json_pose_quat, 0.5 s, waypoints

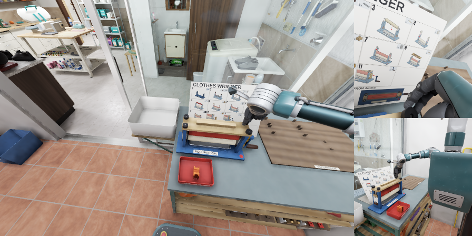R 564 -254 200, 1 1 -100, 81 -59 0, 17, tips 15 30 124, 24 61 125, 6 64 125, -11 42 56, -22 41 51. Base. Camera 134 8 624, 69 10 -72, 14 -99 0
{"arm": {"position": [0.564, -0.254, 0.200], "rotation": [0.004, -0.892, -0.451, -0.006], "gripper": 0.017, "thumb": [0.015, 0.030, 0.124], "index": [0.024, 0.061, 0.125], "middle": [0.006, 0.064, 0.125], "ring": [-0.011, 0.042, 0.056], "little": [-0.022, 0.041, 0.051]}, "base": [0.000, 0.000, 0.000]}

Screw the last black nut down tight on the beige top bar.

{"arm": {"position": [0.564, -0.255, 0.199], "rotation": [0.003, -0.995, 0.097, 0.000], "gripper": 0.002, "thumb": [0.016, 0.044, 0.120], "index": [0.022, 0.054, 0.123], "middle": [0.006, 0.058, 0.122], "little": [-0.021, 0.041, 0.052]}}
